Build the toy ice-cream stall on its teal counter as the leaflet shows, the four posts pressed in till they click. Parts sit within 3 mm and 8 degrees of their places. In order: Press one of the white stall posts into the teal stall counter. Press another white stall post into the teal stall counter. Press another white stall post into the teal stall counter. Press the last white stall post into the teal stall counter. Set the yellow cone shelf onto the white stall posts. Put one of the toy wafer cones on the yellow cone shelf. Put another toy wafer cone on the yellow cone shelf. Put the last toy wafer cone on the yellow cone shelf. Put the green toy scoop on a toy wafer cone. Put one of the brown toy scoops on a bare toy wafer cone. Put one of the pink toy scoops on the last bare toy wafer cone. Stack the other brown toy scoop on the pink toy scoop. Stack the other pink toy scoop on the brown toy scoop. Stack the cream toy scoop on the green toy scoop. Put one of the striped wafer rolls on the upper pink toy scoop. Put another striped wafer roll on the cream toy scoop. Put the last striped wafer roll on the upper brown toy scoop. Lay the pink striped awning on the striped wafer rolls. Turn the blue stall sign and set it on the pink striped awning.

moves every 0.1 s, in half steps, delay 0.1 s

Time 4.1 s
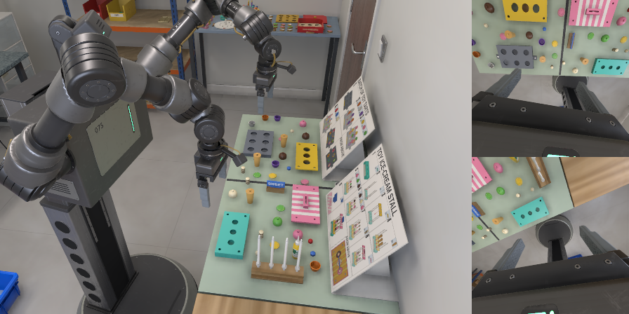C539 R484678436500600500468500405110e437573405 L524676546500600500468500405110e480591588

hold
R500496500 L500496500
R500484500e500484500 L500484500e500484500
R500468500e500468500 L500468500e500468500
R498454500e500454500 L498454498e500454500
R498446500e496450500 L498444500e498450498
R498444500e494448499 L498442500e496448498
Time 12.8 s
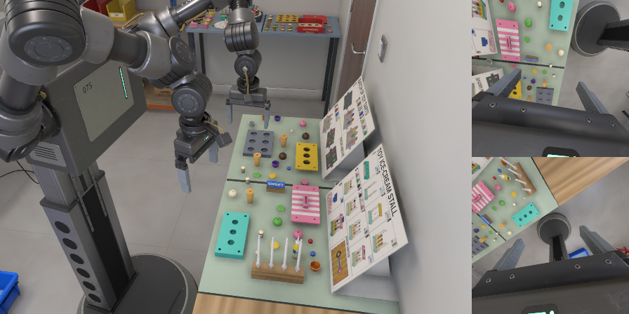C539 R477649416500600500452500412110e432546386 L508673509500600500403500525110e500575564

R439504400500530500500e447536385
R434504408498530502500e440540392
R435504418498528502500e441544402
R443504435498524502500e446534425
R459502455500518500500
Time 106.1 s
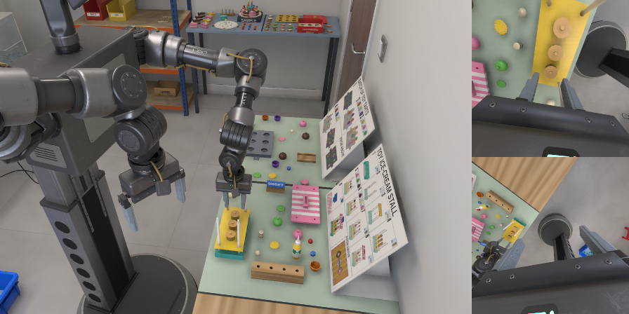C539 R458650389500600500427500432110e413558351 L496730472501600500401501515044e510627522

L522404503e504422515
L542428505
L571460510
L589486511
L591508511
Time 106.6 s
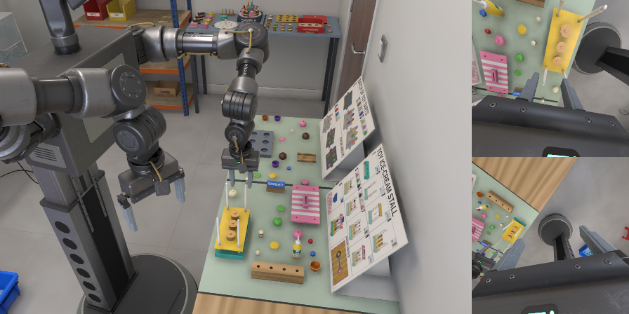C539 R457650389500600500427500432110e413558351 L504706473501600500401501515044e511611527

L581528510
L566560508
L554586506e498556484
L548604506e495566475
L548608506e491572471
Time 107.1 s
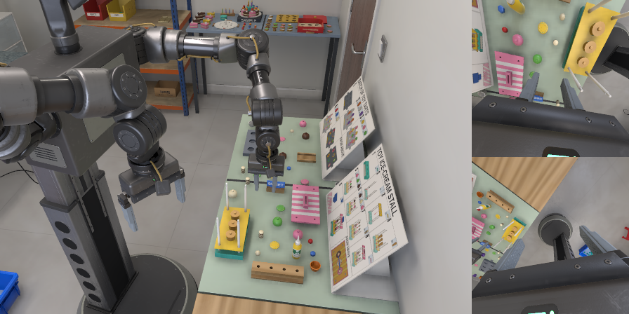C539 R458650389500600500427500432110e413558351 L523716475500600500401500515044e512617527

L546612505e486576468
L540600505e484574466
L526580503
L512556501
L504528500
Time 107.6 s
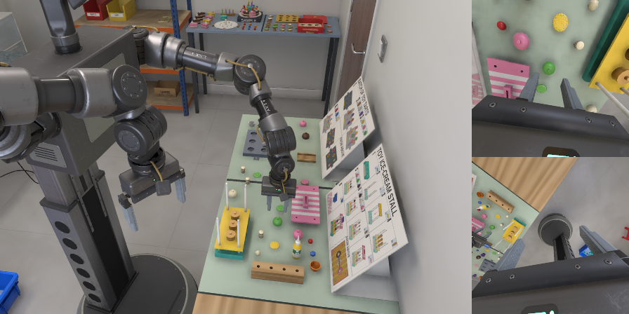C539 R458650389500600500427500432110e413558351 L533739476500600500401500515044e508634519

L500510500500502500500
hold
L498500500
L500500500500500500506
L500510500
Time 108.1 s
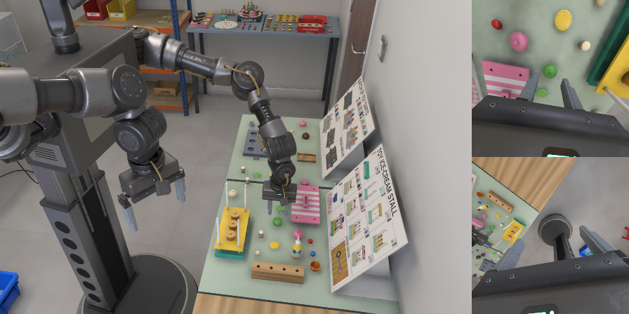C539 R458650389500600500427500432110e413558351 L533744476500600500401500516044e507637518

L500524500
L500538498
L500546498
L500546500
L500536500
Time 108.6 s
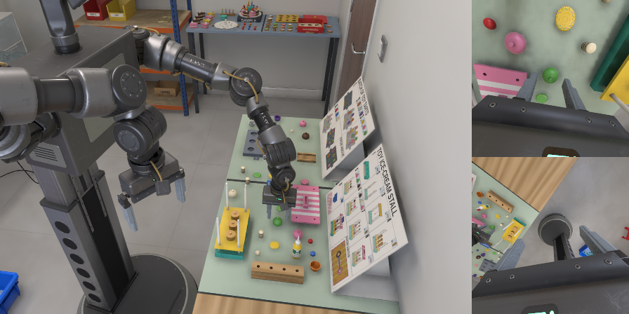C539 R458650389500600500427500432110e413558351 L534749476500600500401500516050e505643515

L500520500
hold
hold
hold
L500500500500498500460
L500500500500498500460
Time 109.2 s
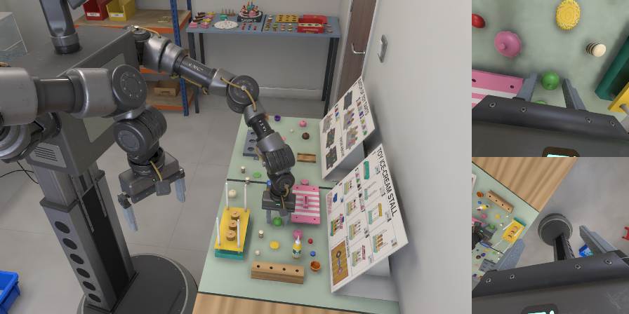C539 R458650389500600500427500432110e413558351 L533755476500600500401500516050e503647513

L500500500500500500460
L500500500500500500460
L500500500500500500466
hold
hold
